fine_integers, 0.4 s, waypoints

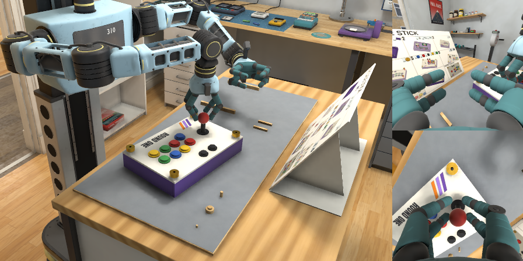R 465 83 120, -6 5 -100, 65 76 0, 15, tips 18 -16 129, 19 15 129, -19 23 131, -19 -22 131. L 529 269 178, 78 -63 -7, -63 -78 0, 39, tips 18 28 112, 19 -28 112, -19 -27 112, -19 27 112. Base. Camera 1082 -743 679, -52 68 -52, 78 63 3
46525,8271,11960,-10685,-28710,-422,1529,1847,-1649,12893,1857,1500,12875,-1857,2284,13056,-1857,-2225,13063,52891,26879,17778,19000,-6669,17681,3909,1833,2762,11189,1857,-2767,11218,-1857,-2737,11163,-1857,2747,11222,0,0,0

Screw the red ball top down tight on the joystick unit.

47687,8898,11951,-20206,-23262,-849,2387,1848,-2068,13084,1857,2146,13138,-1857,2077,13147,-1857,-2002,13153,52899,26872,17774,19000,-6668,17680,3895,1834,2776,11194,1857,-2764,11227,-1857,-2808,11172,-1857,2746,11231,2,-4,0
